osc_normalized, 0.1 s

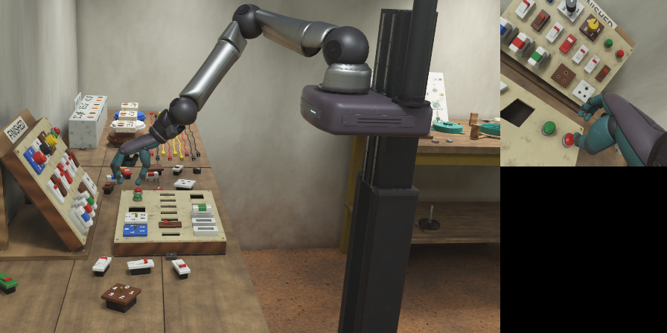R 600 -100 80, 14 0 -99, 99 0 14, 30, tips 15 24 124, 24 70 126, 6 69 125, -10 40 66, -21 39 60. Base. Camera 549 1355 559, -18 -94 -28, -98 17 6

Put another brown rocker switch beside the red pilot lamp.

[0.047, -0.092, -0.006, -0.002, 0.023, -0.029, 0.19, 0.001, -0.037, 0.001, 0.000, 0.038, 0.000, 0.000, 0.044, 0.000, 0.000, 0.000, 0.000, 0.000, 0.000, 0.000, 0.000, 0.000, 0.000]
